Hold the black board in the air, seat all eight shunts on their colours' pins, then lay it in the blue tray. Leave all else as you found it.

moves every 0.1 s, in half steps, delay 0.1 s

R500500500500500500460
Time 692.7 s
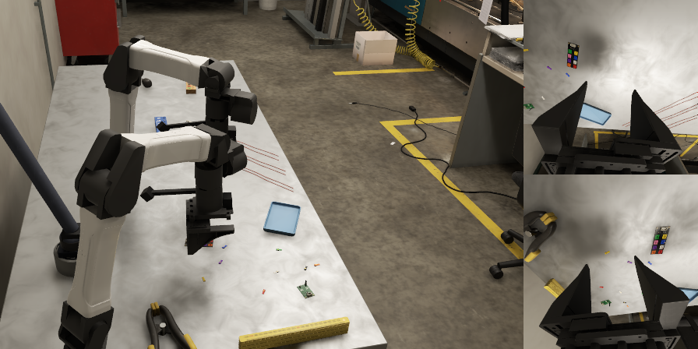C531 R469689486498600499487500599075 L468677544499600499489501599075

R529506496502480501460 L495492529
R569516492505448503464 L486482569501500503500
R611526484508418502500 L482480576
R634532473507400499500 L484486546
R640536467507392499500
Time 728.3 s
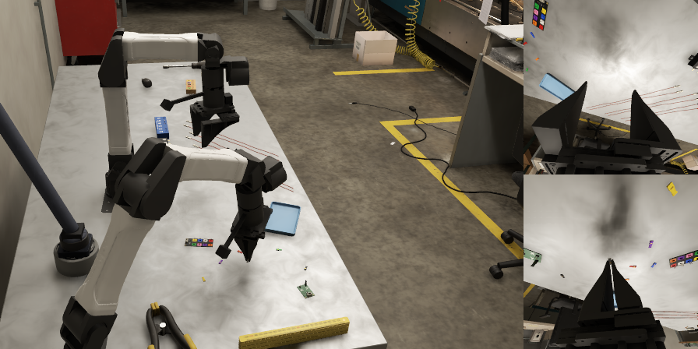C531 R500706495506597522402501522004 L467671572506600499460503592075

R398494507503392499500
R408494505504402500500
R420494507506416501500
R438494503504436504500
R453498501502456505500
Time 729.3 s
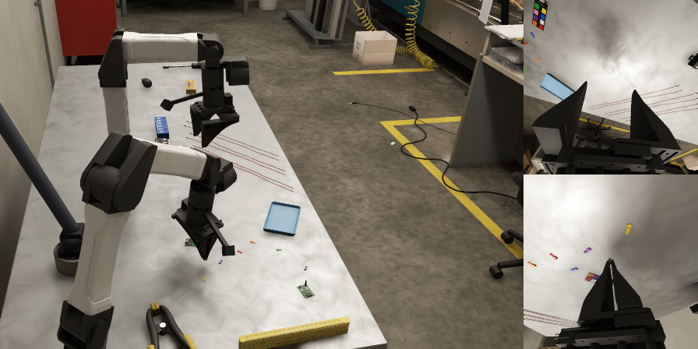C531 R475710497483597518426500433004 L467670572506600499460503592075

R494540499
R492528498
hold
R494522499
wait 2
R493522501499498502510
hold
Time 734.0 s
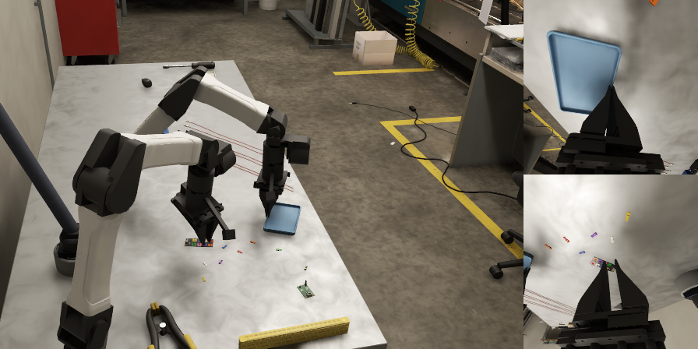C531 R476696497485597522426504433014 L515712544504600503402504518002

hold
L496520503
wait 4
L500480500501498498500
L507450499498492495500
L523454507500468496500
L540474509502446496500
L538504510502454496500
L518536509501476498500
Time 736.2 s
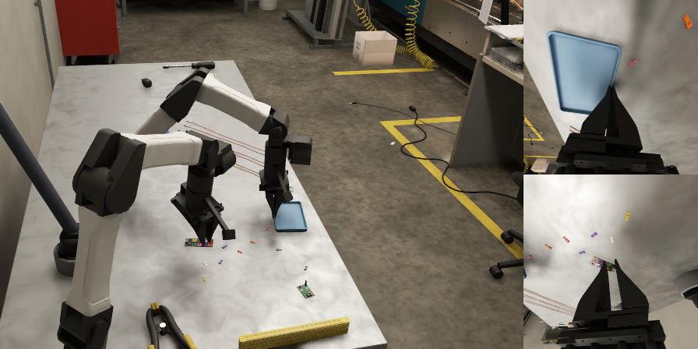C531 R476696497485597522426504433014 L519712545504600504401505490002

hold
hold
L499520506
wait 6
R510488489504520488532 L500490500501500498532
R521474481506542479500 L502462496498502495500
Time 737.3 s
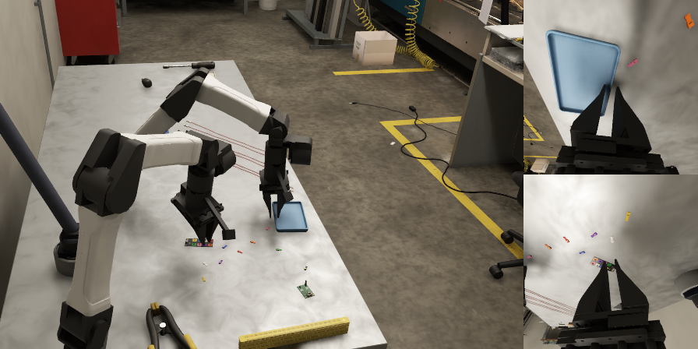C531 R476696497485597522426504433014 L520712545504600504401505490018

R523462476511556474500 L504450497496502494500
R524458479516560477500 L507444495495502493500
R522458478522566478500 L504450488496508491500
R521458477526570479500 L495458479496516491500
R522458473532576480500 L483466476497524492500
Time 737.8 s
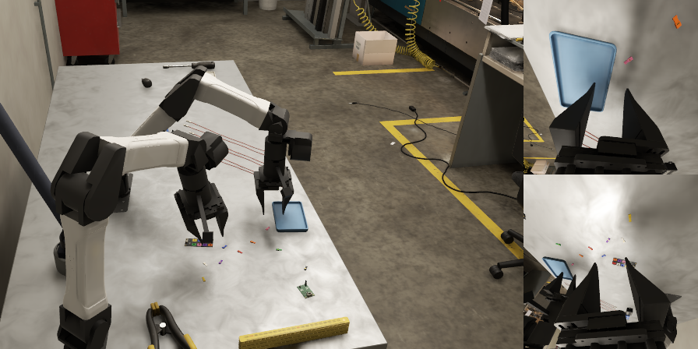C531 R482688492517593532405525479046 L519707544505600502400505493050

R525456472538578481500 L470474471498534495500
R529452468547582481500 L457482465500544496500
R530448466555582483500 L451484460500552496500
R531448464563582485500 L444484456500560496500
R529448463572582487500 L440482454501566494500
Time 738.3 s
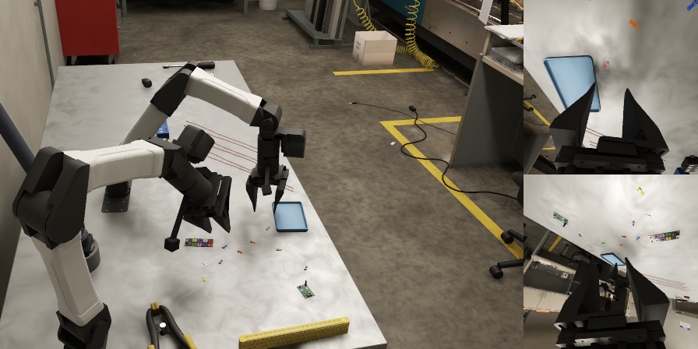C531 R487679486550577540416532544046 L511704538507600501403507521050

R528448462577578489500 L437480451501568494500
R528446462584576488500 L434482449501570494500
R528446462590570489500 L434484449502572496500
R526448462595566489500 L431486450502572496500
R526448457599560489500 L431486450502570496500
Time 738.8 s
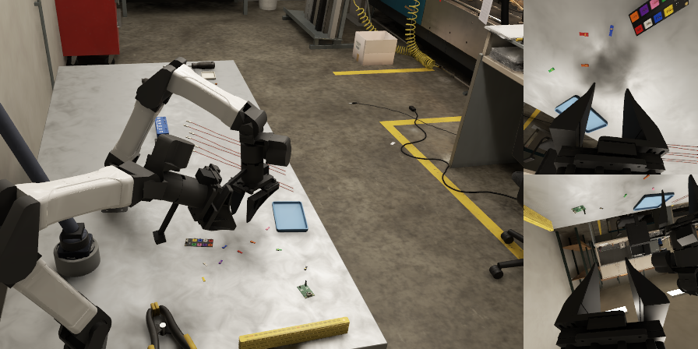C531 R493666478582544537465487593046 L496702527509600499430507571050

R525448459600556487500 L430486456501568498500
R525450459603550487500 L433486460503564499500
R524452461602544484500 L436488466504558502500
R523460462599538485500 L449494472507548504500
R523468467596532483500 L463498479510540503500
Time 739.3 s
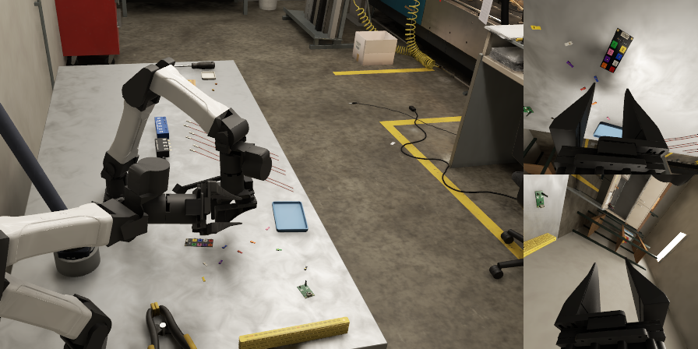C531 R500652469598506516497413550046 L479700516507600498481503598050

R526470479594528482500 L474498485510530503500
R527472491589522482500 L484502487507522504500
R523472489583518481500 L490520493506512505500
R514472480577516480500 L492538498
R504474470570514481500 L495548502
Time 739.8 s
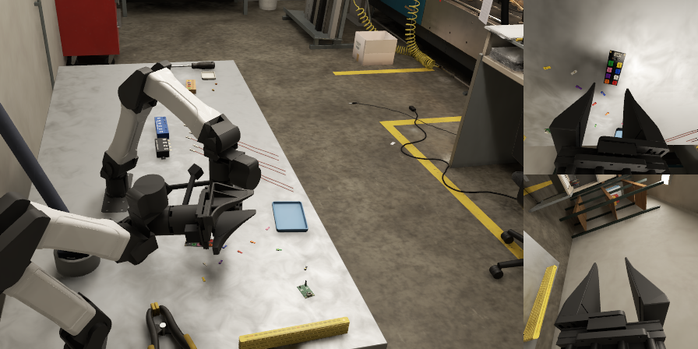C531 R505644466599487495487402484046 L474701513505600501499499600050

R495480466558510482500 L496550504
R493490474537506489500 L496538504
hold
L496514503
hold
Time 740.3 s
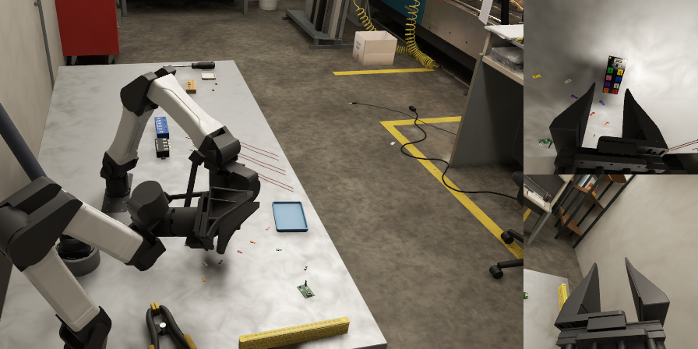C531 R505639460596480482474418449046 L473707513504600502499498600050

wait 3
R499500497503500499500 L501528507502502501500
R499496497501500498500 L505542512499500502500
L504546511
R498496499 L503540508
L500528504
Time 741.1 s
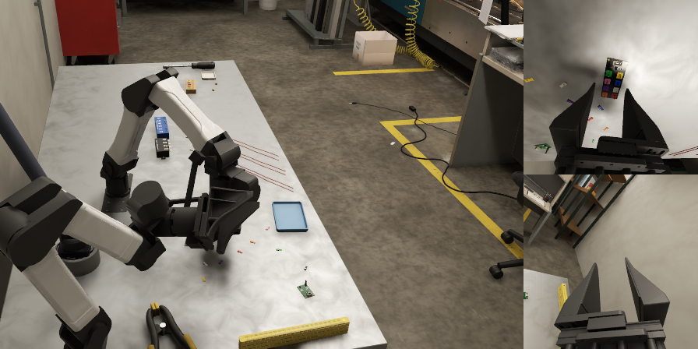C531 R505639460596480481473418449046 L474712514504600501499499600050

hold
L499520506
hold
hold
hold
L499520506502500501500
hold
hold
L499522506501500503460
L499520506502500501460
L499520506502500501460
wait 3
L500520504502500501465
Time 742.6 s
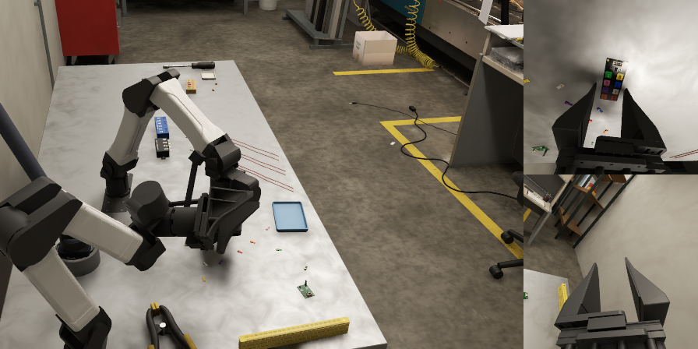C531 R505639460596480481473418449046 L474713514504600501499499600035

hold
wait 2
L500458496495500497500
L502398487487498494500
L516352481470494483500
L531338469453490474500
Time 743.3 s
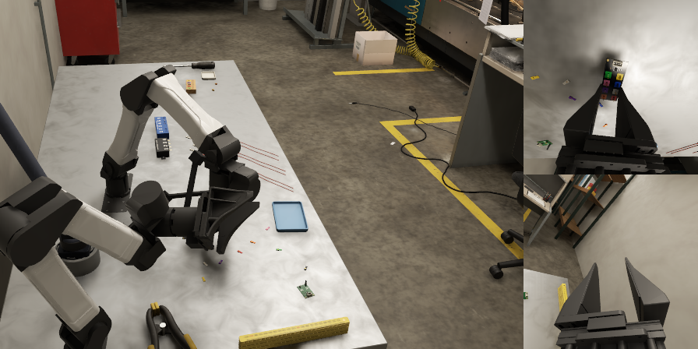C531 R505639460596480481473418449046 L473704514503600498498502600029

L542342461439486474500
R496498504501498498500 L547348454432486479500
R475508528497488501500 L551356447426490483500
R454522557494480504500 L552360445423494484500
R432532582493472505500 L552370445427500486500
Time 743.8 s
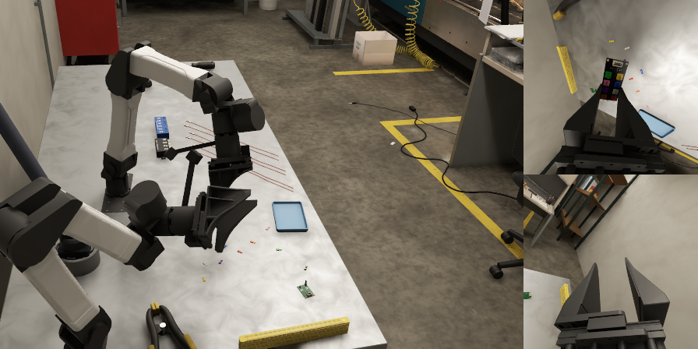C531 R501641465597481489478417448046 L485668502522581445493558581029

R421532590493470505500 L552380450433504487500
R416532588491468504500 L546390456443506485500
R412534581491470504500 L538408463455506487500
R419530569492474503500 L525444477473504491500
R432526555495478502500 L516478490487502498500
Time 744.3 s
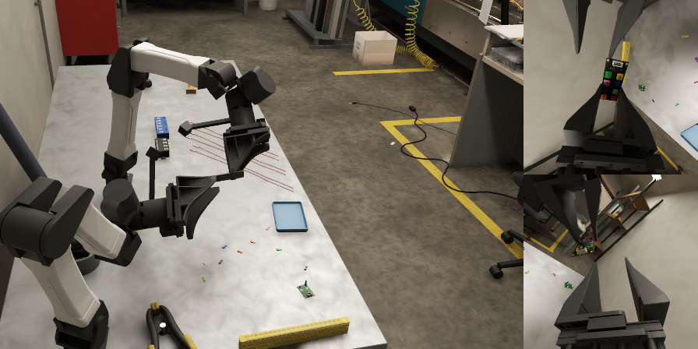C531 R483647485598484514494414449046 L493646493525550417503585552029

R459516529497488501500 L510496498
R481510511497496501500
hold
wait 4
R521498506497500501500 L503498499500500500500
R543492512 L499498497
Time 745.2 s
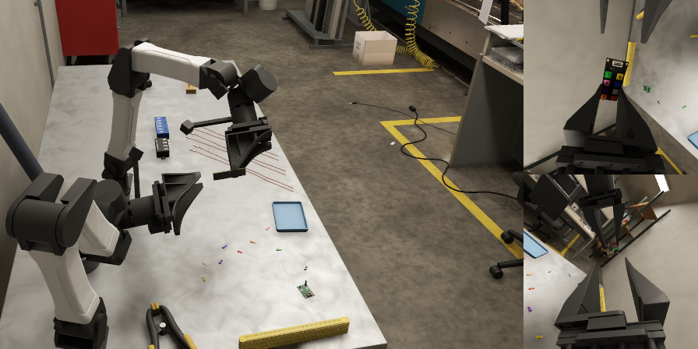C531 R476649491596485522498414450046 L494646492525548416503586550029

R551488514499500502500
R542486510502500501500 L502500501
R526488506
hold
hold
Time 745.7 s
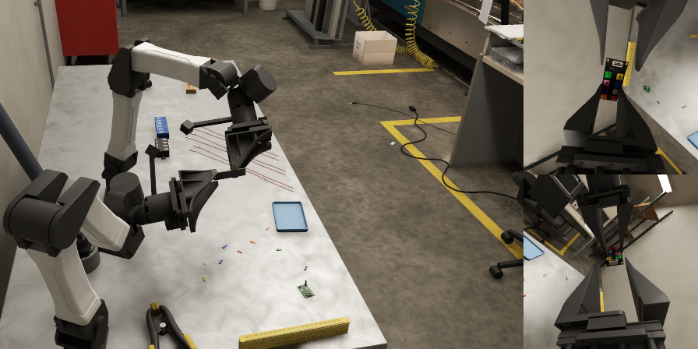C531 R485648493597486522499412452046 L493646492524548416503586551029

hold
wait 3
R503496504502498501460
R503496504502498501460
R502500505497498501469
hold
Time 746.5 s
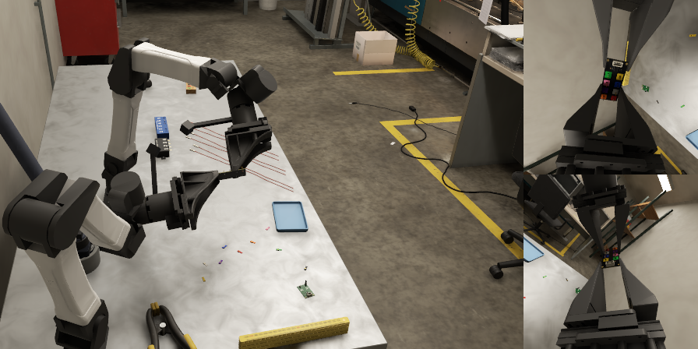C531 R486648493597486522499413451029 L493646492525549416503586551029

hold
hold
L501496498498500499515
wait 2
R502498505
hold
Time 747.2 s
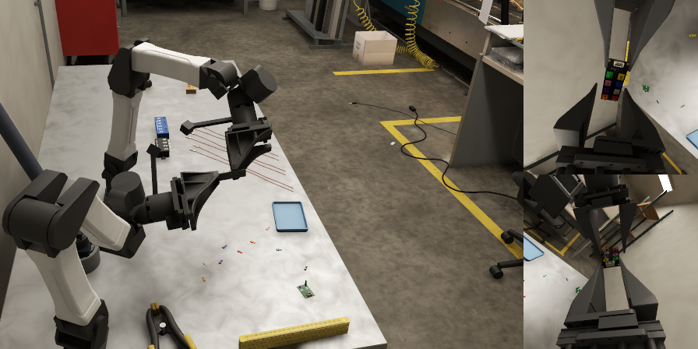C531 R486648493597487522499412452029 L493646492525549416503586551044

hold
hold
R498490499503500499500 L497472523496502498500
R497490496 L496456547497502496500
R498488495 L510468561504506496500
R496492498499500497500 L526492560516510495500
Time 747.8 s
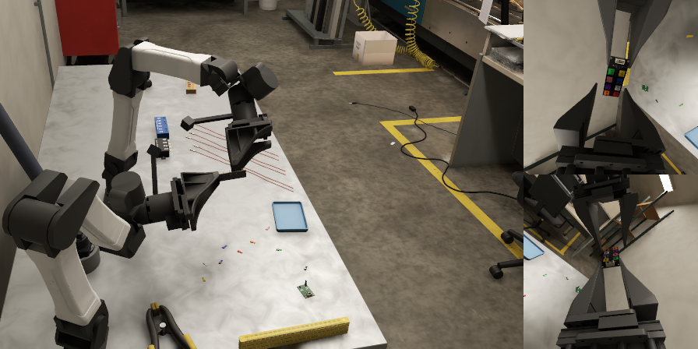C531 R485648493597487522499412452029 L493644496524549416503586551044

R486512511474492494500 L534534548533514492500
R470530525448484492500 L530578539550516494500
R460544531430480488500 L530616539567518495500
R457548532423482484500 L527636536577524498500
R455554527417482479500 L524660523583532499500
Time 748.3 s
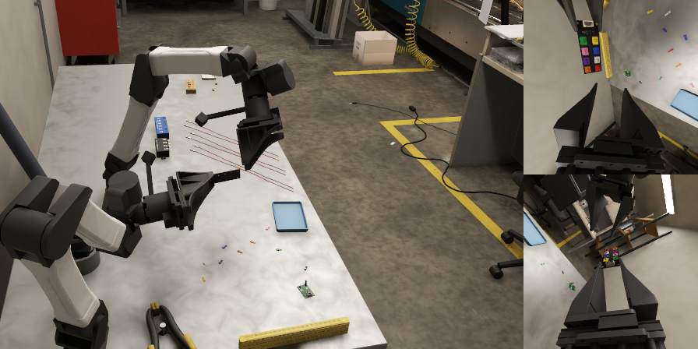C531 R480653498593490534496401484029 L501658509519576438517560578044

R455554518413480477500 L521674515582538501500
R468532479411478471500 L516670517577538503500
R479510445410476466500 L511650523567536504500
R470498452412472461500 L504618522551530505500
R460512482413468459500 L500588518534522504500
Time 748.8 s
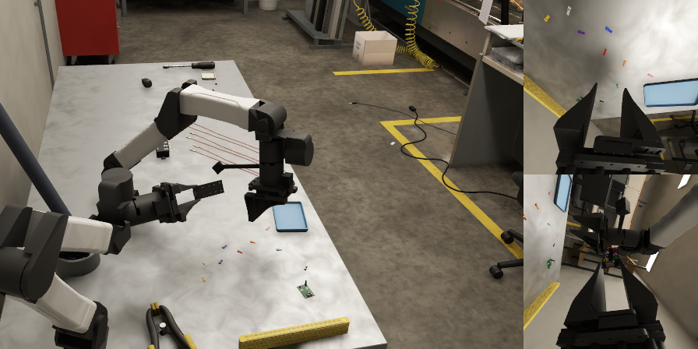C531 R473661496586501551473416547029 L506693513509599487540509591044

R457526501409466454500 L499562511518512500500
R453530504411462449500 L498550504505506498500
R455534504413460445500 L497532501
R457540505413456445500 L498508499
R457540505416454445500
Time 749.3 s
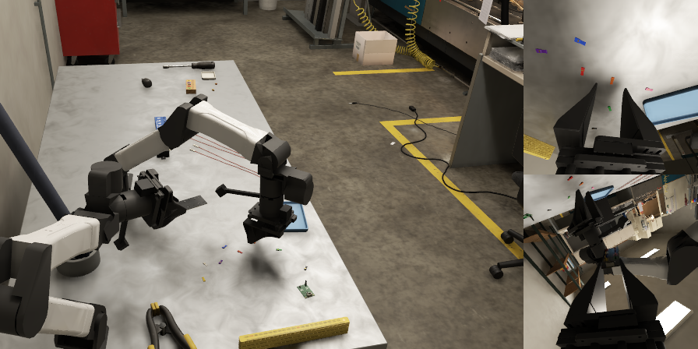C531 R464669493572516567434486574029 L506709516507600500548497588044

R455538504421452443500
R456542498428450444500
R460546496431450445500
R462548492435450447500
R462550492438450449500
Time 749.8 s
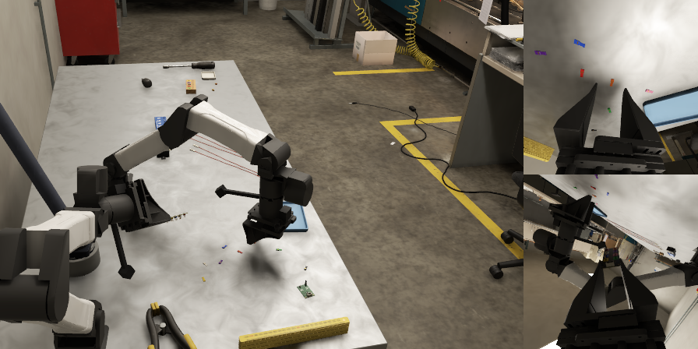C531 R454678493556533576425559529029 L505709516506600500548496588044

R466546492445452453500
R468542493451454455500
R472538493457458461500
R474534494465462467500
R483526494477476479500
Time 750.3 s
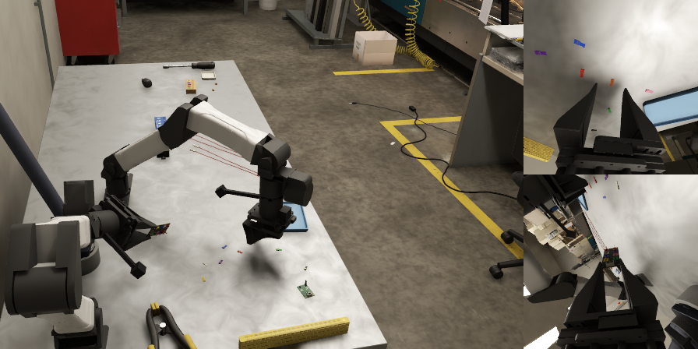C531 R447686492542546578455585474029 L505709516506600500548496588044

hold
hold
hold
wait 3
R500500500498498499500 L505500498498500495476
R504492500503502499500 L504508500498498495500
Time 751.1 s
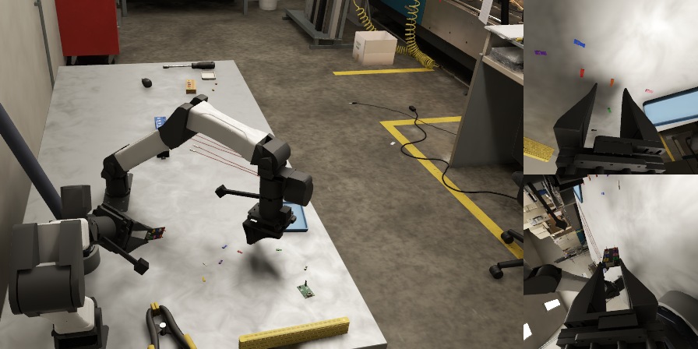C531 R445688492540549578465586464029 L505709516506600500548496588044

R502490501 L501512498
R502492501504500500500 L501508498500498496500
R502492501 L504502500
hold
hold
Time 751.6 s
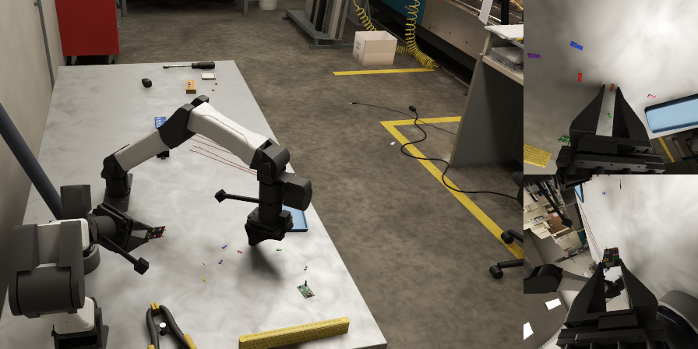C531 R445687492540548578464587465029 L505713516507600501547496588020

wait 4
L504500500498498495486
hold
hold
L504500500502498496497
hold
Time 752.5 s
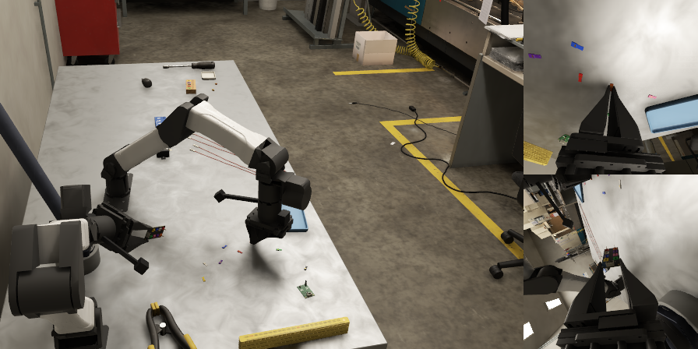C531 R445687492540548578464587465029 L505712516507600500547497588004

L506500501
L506500501500498496505
hold
hold
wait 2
L500460491496500498500
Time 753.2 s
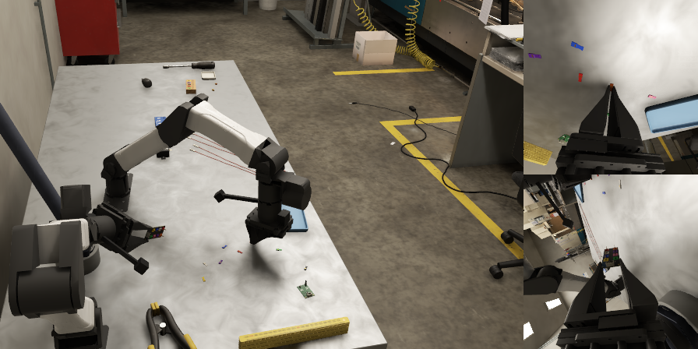C531 R445687492540548578464587465029 L505712516507600500547497588004

L492426480490500497500
L468424462480502499500
L434442445470504505500
L396454426461506512500
L374460412453506517500
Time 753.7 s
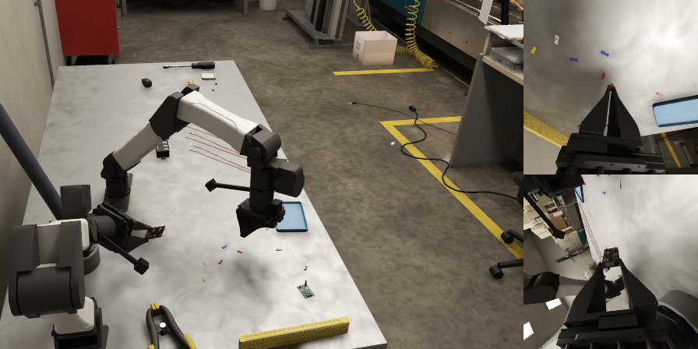C531 R445687492540548578464587465029 L496702509502599487549510587004

L362468409452508521500
L364474414455508522500
L381480434466508519500
L404484454477506515500
L432488484493502514500
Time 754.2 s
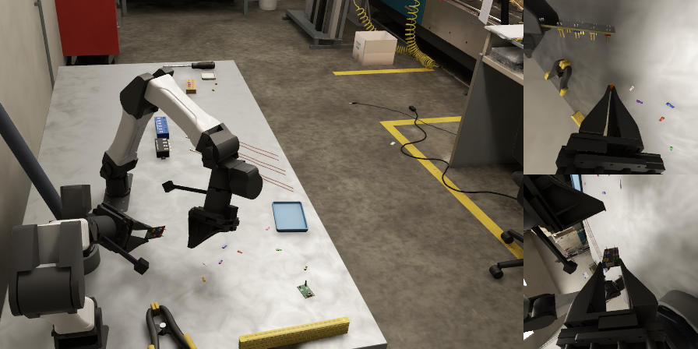C531 R445687492540548578464587465029 L466698490484588456549546574004

L454492506505500516500
L475492510507500513500
L486492506
hold
L496494494
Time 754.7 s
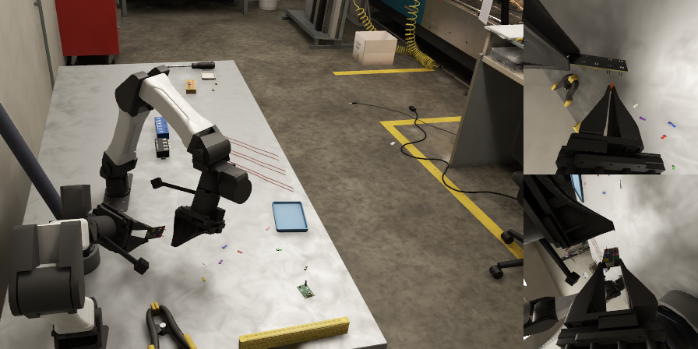C531 R445687492540548578464587465029 L458697491476588459545548575004

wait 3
L496494503498498499500
L496494512498496499500
L490494515501494498500
L490490515
L496490512
hold
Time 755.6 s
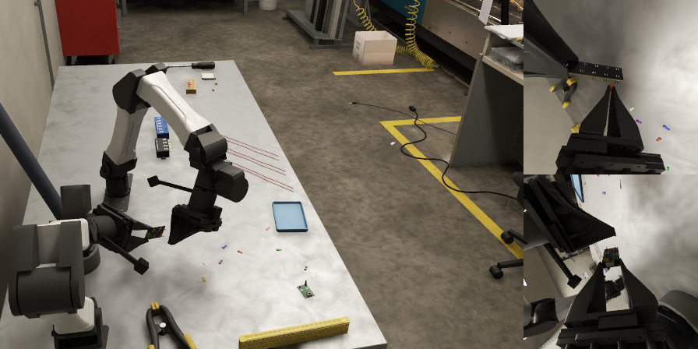C531 R445687492540548578464587465029 L456697494477588459543547577004

hold
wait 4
R500498500504504504500 L497494505502498501500
R500500500505506507500 L492494507503500504500
R500500500505506507500 L488494510504500506500
R500498500505504507500 L490494511504498506500
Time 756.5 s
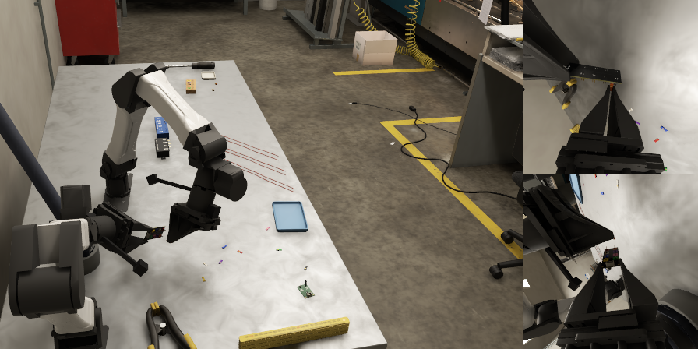C531 R445687492540548578461586467029 L455697495475588460543547577004

R502498501
L496496503501500503500
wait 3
L499496502
hold
hold
R499496502501500498500 L496496503
R501494503 L496496503501500503500
R504494502501500498500
hold
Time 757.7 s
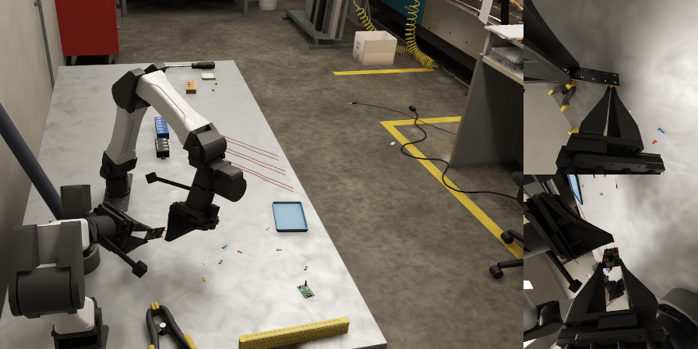C531 R445687491540548578460586468029 L454697496473588462542546578004

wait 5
R499496502 L496496504501500503500
L493496505503500504500
R503498499 L492496507503500504500
R505498498499504497500 L491494509504498506500
R512504490496506496500 L479494514506500510500
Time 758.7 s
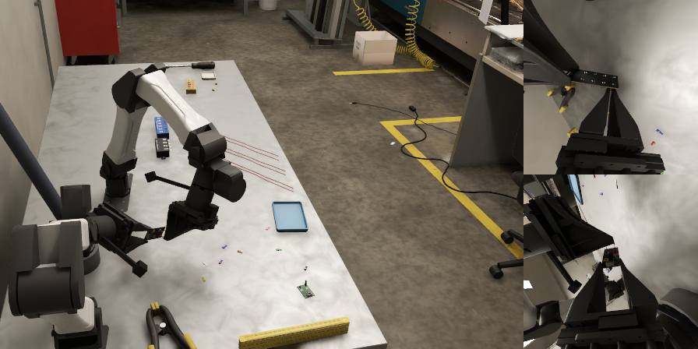C531 R445687491540548578460586468029 L453697497472589463541546579004

R524508479491512491500 L467492521510500516500
R531514469488516487500 L453488532513500522500
R541518458483520485500 L442486540518500527500
R546522449480524481500 L436484544521500530500
R550524445477526479500 L433482545521500533500
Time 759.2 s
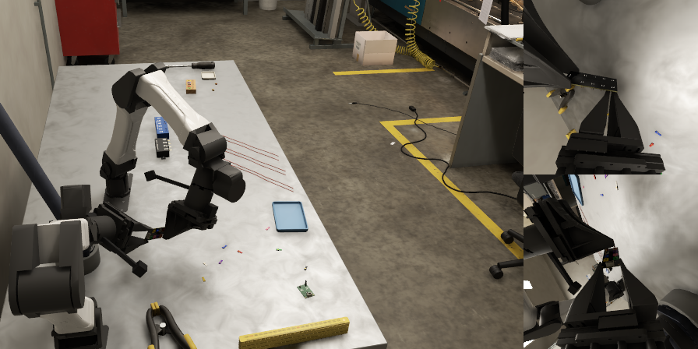C531 R446687491542548577461586468029 L451696497470588465540546579004

L432482547
R547522445479524480500 L436482544521500530500
R535516462485518486500 L454486533515500523500
R520510479492510494500 L473492522509500513500
R509504491497504496500 L485494513505498507500
R501500498500500500500 L496496504501498503500
R500500500 L496496503502500501500
R500500500500500500500 L496496504501500503500
L497496505
hold
hold
L496496503501500503510
L496496503501500503506
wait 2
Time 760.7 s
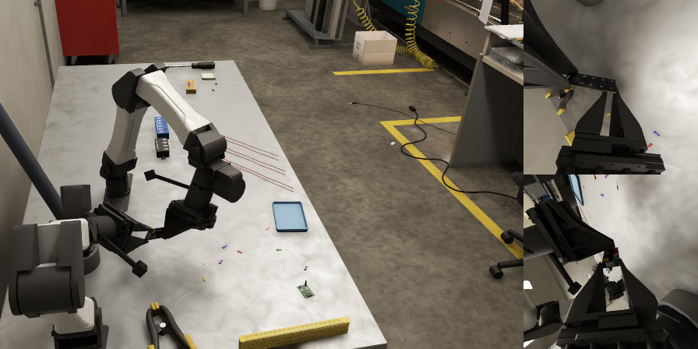C531 R446687491541548578460586468029 L452697498470589465540545580010

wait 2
L520492492499500502500
L541488489
L550492503499502502500
L538498535503502504500
L515498586
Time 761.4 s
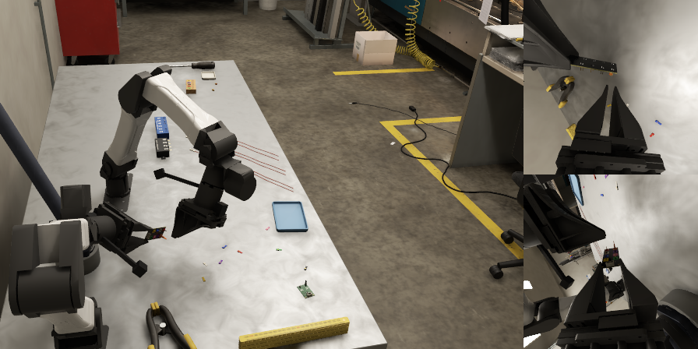C531 R446687491541548578460586468029 L459695498471589465541545579010

L494496629
L481496649
L485492642
L502494595504498500500
L515498546511492501500
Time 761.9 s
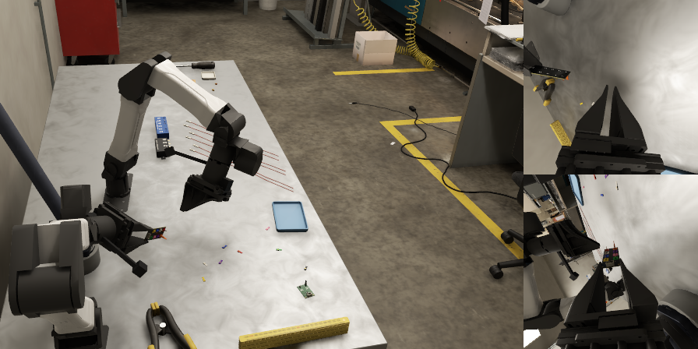C531 R446687491541548578460586468029 L460695527469589466540545580010

L526502502521478504500
L537504471533460505500
L546508452542438505500
L551510438549420504500
L555512429549406500500
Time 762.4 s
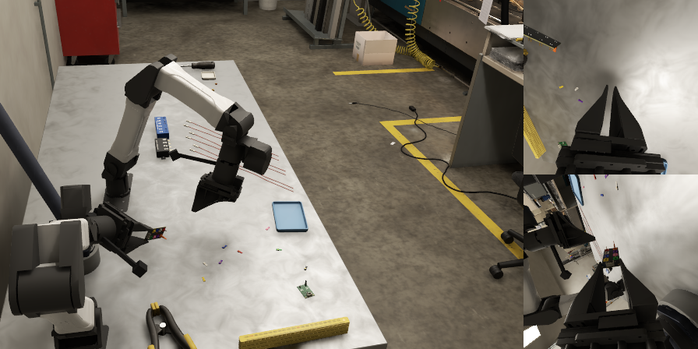C531 R446687491541548578460586468029 L468696523476595478509525596010

L559514422546398494500
L560516420537394485500
L561518419529396479500
L555520427521406477500
L546522436513418478500
